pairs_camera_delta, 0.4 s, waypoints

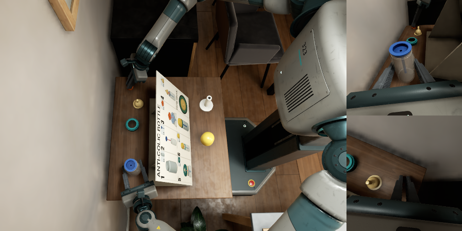R -218 -151 1158, -43 43 79, -28 -90 33, 10. L -173 216 994, -32 -59 74, 94 -31 15, 61. Base. Camera 1068, 4 -35 -94

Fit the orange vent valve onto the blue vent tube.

R: position x=-8 y=+14 z=-70 rotation rx=+0.4 ry=-3.7 rz=-9.8 grip=-3 | L: position x=+0 y=+0 z=+0 grip=-6 | base forward=+0 left=+0 turn_left=+0.0
